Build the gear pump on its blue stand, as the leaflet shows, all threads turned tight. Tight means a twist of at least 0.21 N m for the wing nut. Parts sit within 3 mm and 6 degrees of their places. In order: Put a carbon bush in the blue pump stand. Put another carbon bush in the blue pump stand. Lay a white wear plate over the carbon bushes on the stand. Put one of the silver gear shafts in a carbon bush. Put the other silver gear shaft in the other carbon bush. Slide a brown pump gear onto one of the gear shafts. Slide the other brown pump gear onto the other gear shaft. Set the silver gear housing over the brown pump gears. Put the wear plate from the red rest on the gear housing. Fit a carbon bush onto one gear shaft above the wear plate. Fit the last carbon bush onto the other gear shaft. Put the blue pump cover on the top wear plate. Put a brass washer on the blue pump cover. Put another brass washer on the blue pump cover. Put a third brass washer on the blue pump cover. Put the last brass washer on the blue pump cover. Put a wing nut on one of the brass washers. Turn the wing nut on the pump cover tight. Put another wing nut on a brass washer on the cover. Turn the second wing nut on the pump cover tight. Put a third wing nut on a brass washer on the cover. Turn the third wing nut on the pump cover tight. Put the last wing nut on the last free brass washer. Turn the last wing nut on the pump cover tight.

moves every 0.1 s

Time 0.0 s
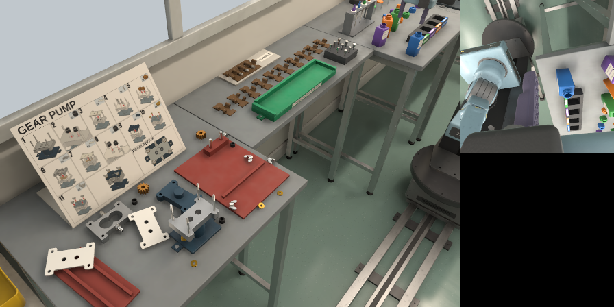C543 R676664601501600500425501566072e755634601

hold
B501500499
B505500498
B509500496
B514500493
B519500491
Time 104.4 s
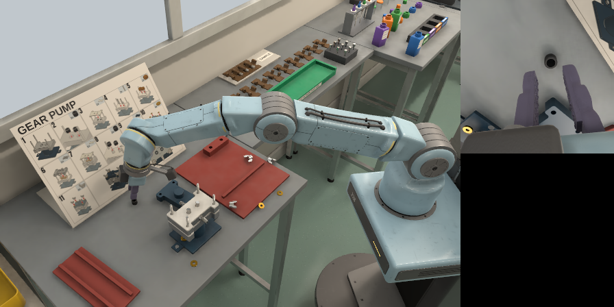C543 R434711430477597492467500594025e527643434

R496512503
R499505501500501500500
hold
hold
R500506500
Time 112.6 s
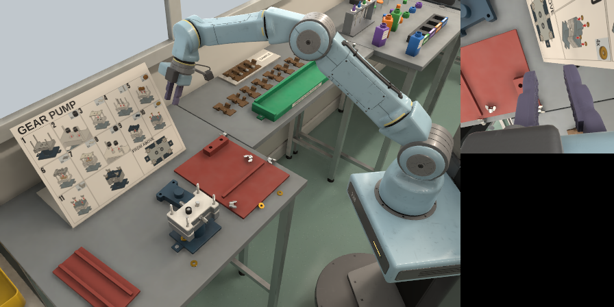C543 R460673489472592471430502572025e551613475

R492498542499494502500
R493503534499495502500
R493507528499496502500
R496524520
R498542508500499500500
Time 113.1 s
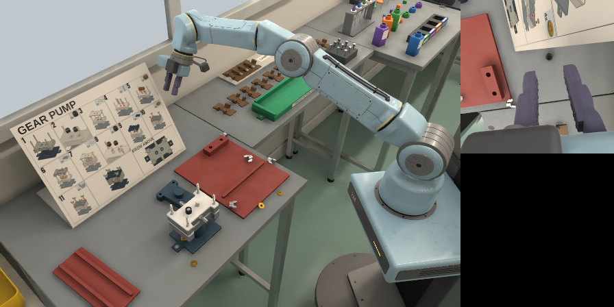C543 R457680505472590467425501566025e545631485

R499552501
R499554500
R500551500
R500549500
R500541500
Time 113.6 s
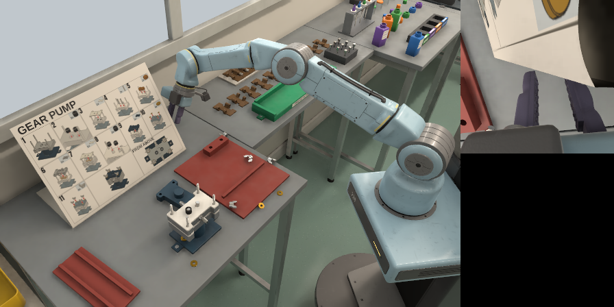C543 R457708505472590467425501566025e544640488

R500529500
R500514500
hold
R500500500
hold
R500501500
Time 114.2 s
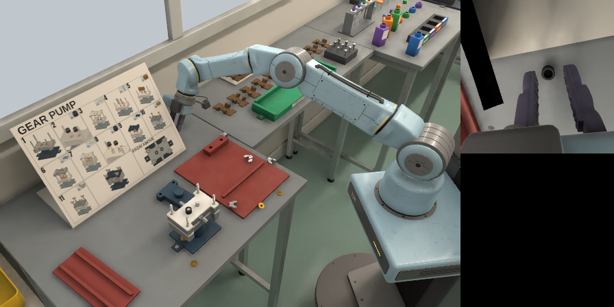C543 R457713505472590467425501566025e543643489

R500506500
R500512500
R500514500
R501513500
R500509500
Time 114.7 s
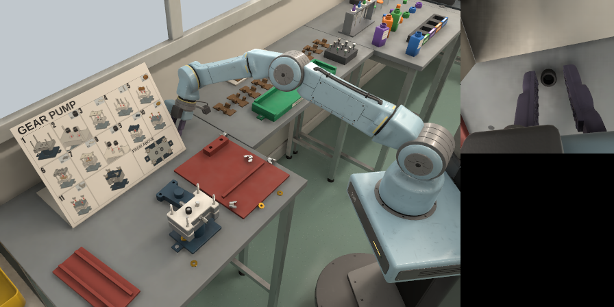C543 R457719505472590467425501566025e543646490

R499505501
R498502501
hold
hold
R500500500500500500474
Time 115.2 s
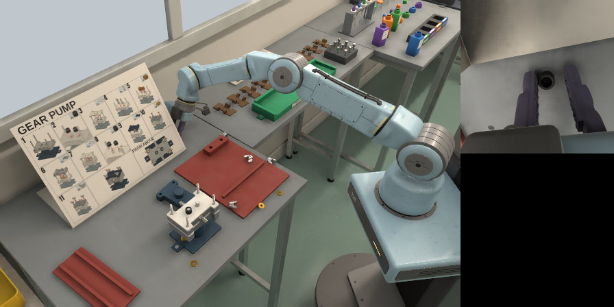C543 R457720505472590467425501566025e542648490

hold
hold
hold
hold
hold
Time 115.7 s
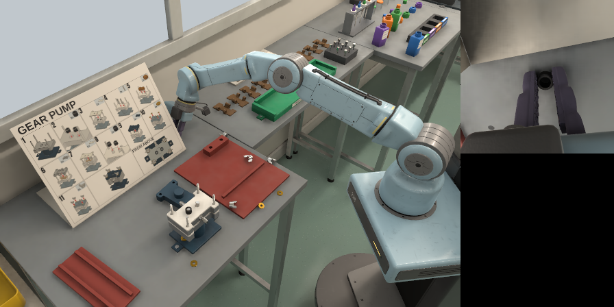C543 R457720505472590467425501566015e542648490

hold
hold
R500488500
R500475500
R501460500
R500451500
